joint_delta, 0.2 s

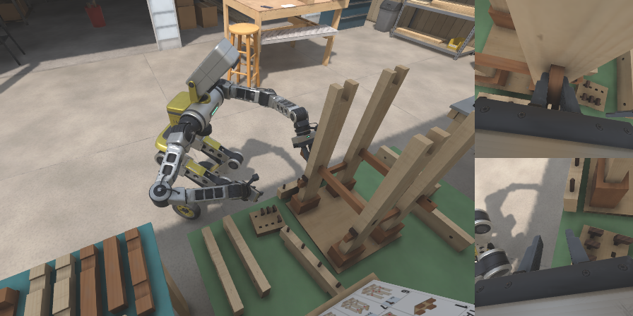R joints 20 76 -31 113 -73 50 -51, 419 -247 158, 32 66 -68, 91 -41 2, 39. L joints 91 -4 -71 50 73 -63 8, 629 -127 322, 47 -47 -75, -71 -70 0, 19. Torso joints 95. Base. Camera 558 -932 1077, -23 67 -71, 95 32 -1

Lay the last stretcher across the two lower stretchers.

L500499500498501500498510 B500500500
